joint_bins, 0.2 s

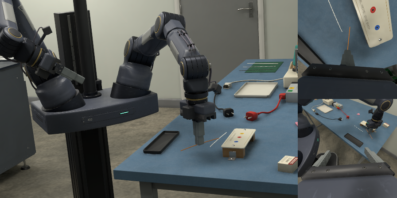R joints 14 15 -4 101 35 75 58, 429 -189 1099, 6 80 -59, 100 -3 6, 110. L joints -11 72 -3 40 -17 73 115, 665 102 893, 0 0 -100, 99 17 0, 0. Torso joints 542. Camera 1897 -607 1373, -89 40 -23, 43 90 -9

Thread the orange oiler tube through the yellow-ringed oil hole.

128 128 128 128 128 128 128 255 128 127 128 129 128 128 128 0 128
